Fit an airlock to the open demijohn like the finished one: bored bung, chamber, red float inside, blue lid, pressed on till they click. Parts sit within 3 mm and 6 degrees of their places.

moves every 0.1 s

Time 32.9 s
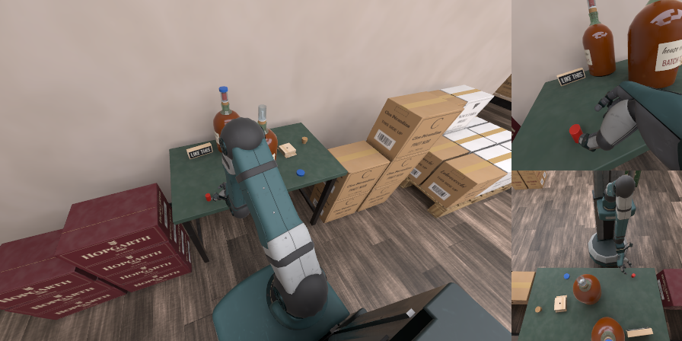C546 R451682386425562524530500595035t515512624i515581625m507544574e491565333

hold
hold
R491507503500499500500t500505500i500495500
R482515505500497500500
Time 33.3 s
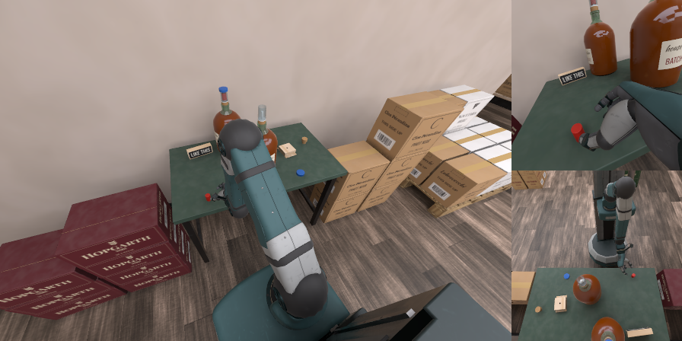C546 R449684387425561523529500596031t515514624i515579625m507544574e489566334

R477519506500496500500i500495500
R478517506500497500500t500503500i500496500
R483514505500497500500t501515498i502485497m500500498
R487510503t500504500i500494499m499500500
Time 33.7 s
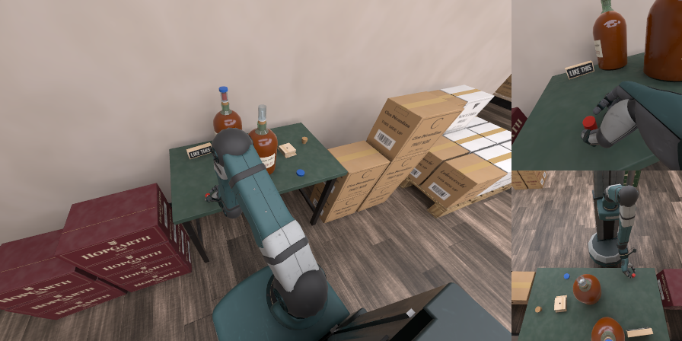C546 R440691389424562519525500597017t516524623i516568624m507544573e484574337

R494505501t499498500i499504500m500500501
R498501501t499493501
R500500500500500500500m500500501
hold
Rt500506500i500496500
